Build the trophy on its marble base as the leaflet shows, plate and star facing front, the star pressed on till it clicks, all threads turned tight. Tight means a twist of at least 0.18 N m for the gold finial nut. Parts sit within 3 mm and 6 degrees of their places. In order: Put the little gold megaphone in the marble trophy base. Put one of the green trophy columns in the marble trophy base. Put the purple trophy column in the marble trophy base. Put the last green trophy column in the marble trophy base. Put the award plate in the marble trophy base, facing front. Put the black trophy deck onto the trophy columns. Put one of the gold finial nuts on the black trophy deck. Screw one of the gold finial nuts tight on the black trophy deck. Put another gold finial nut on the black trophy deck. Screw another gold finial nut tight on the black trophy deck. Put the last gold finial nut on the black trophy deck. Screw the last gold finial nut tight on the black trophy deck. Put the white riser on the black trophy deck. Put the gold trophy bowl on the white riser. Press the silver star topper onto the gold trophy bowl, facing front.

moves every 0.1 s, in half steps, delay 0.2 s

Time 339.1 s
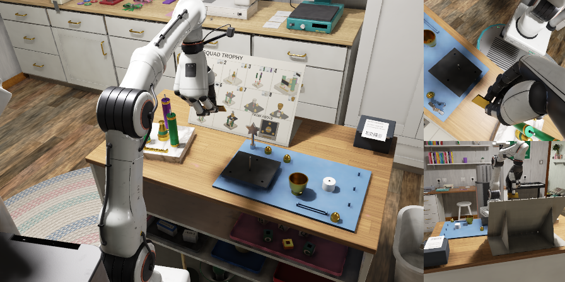C537 R487661515524588542475547415000t522558676i534577678m509577678r485561580l469559572e446607419

R395500505504492506500
R396510503501492507500
R400526505497492507500
R409546505493494505500
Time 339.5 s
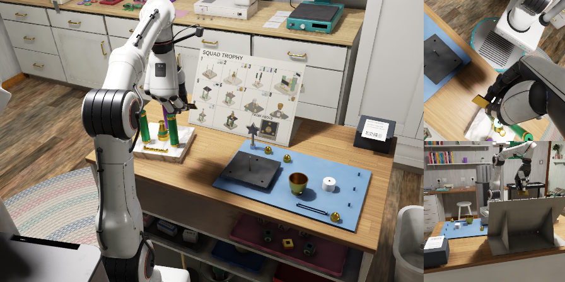C537 R463661517519587546479549416000t522558676i534577678m509577678r485561580l469559572e441606415

R421564507488496506500
R437582507484498506500
R454596507480500504500
R473600505480504504500
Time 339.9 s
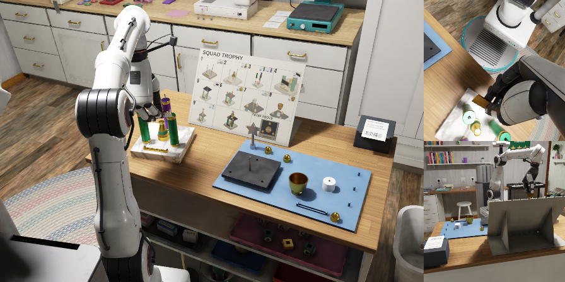C537 R444671518515590540480543412000t522558676i534577678m509577678r485561580l469559572e438608421

R485596504481506502500
R495576502488504503500
R499554502495502502500
R503528499497500501500
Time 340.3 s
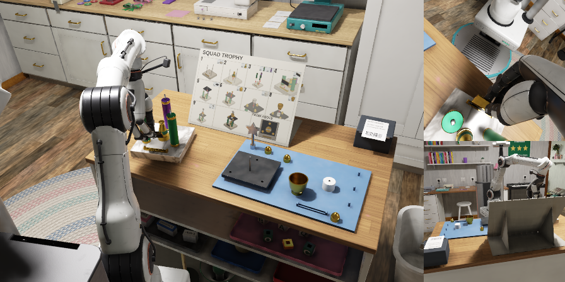C537 R438692518515595526477529407000t522558676i534577678m509577678r485561580l469559572e436613432

hold
hold
hold
Rt504530487i496484493
